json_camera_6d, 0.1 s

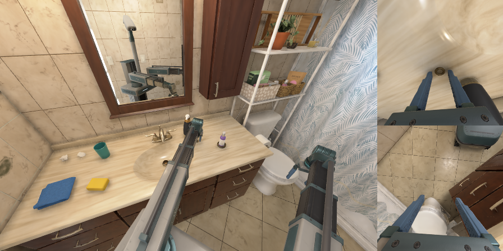R 648 325 750, 0 80 61, -90 -26 34, 80. L 65 114 1002, 4 54 84, -99 -7 9, 40. Camera 1585, 0 -79 -61
{"right": {"position": [0.648, 0.325, 0.750], "rotation": [-0.429, 0.547, -0.719, -0.903, -0.260, 0.341], "gripper": 0.080}, "left": {"position": [0.065, 0.114, 1.002], "rotation": [-0.102, 0.838, -0.535, -0.994, -0.067, 0.085], "gripper": 0.040}}

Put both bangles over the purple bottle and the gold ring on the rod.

{"right": {"position": [0.648, 0.325, 0.750], "rotation": [-0.429, 0.548, -0.718, -0.903, -0.260, 0.341], "gripper": 0.080}, "left": {"position": [0.066, 0.115, 1.003], "rotation": [-0.102, 0.838, -0.536, -0.994, -0.067, 0.085], "gripper": 0.035}}
